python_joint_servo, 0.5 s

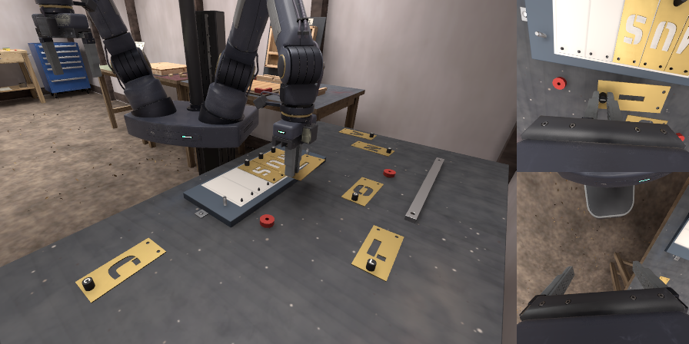R joints -34 14 -5 100 -17 77 34, 382 -98 279, 0 0 -100, 0 100 0, 110. L joints 18 24 -21 101 -11 45 40, 386 456 87, 1 0 -100, -94 34 0, 14. Torso joints 542. Base. Camera 920 524 372, -84 -24 -48, -27 96 0
right.servo_j([-0.586, 0.251, -0.082, 1.742, -0.293, 1.335, 0.601])
right.gripper.move(0.110)
left.servo_j([0.306, 0.413, -0.369, 1.758, -0.188, 0.789, 0.705])
left.gripper.move(0.014)
torso.move(0.542)
base.move(0.000, 0.000, 0.000)

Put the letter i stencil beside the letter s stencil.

left.servo_j([0.255, 0.311, -0.242, 1.987, -0.367, 0.719, 0.271])
left.gripper.move(0.000)
